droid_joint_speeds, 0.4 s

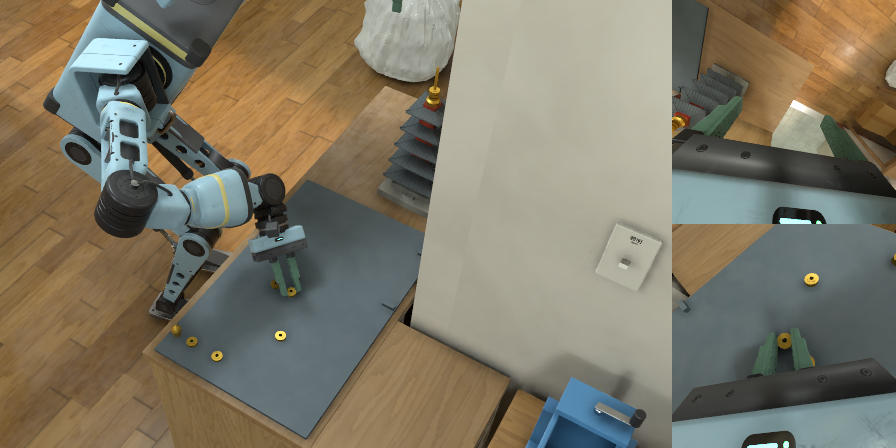R joints 133 68 -125 123 -146 86 118, 502 -454 786, 46 -57 -68, -77 -64 1, 20. L joints 151 22 -84 64 108 -115 48, 567 162 1130, 0 0 -100, 0 100 0, 110. Torso joints 314. Base. Camera 854 -1401 2143, -17 64 -75, 96 29 2

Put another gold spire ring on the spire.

[0.27, -0.18, 0.18, 0.11, 0.35, 0.20, -0.18, 0.89, -0.01, 0.00, 0.00, 0.00, 0.00, 0.00, 0.00, 0.00, 0.003, 0.000, 0.000, 0.000]
